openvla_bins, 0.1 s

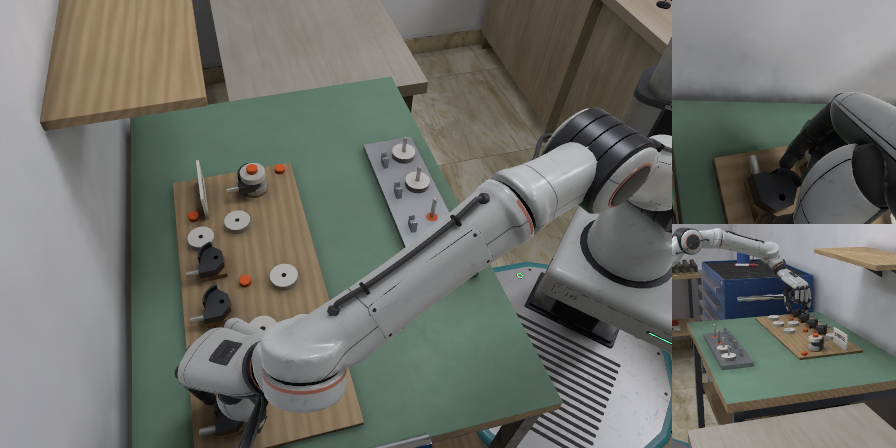R -155 269 796, 1 64 77, -86 -38 33, 35, tips 21 28 176, 22 106 178, 9 62 105, -14 57 93, -30 56 84. Base. Camera 827, -1 -64 -77

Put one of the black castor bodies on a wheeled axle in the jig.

128 128 128 128 128 128 50 128 128 128 128 128 128 128 128 128 128 128 128 128 128 128 128 128 128
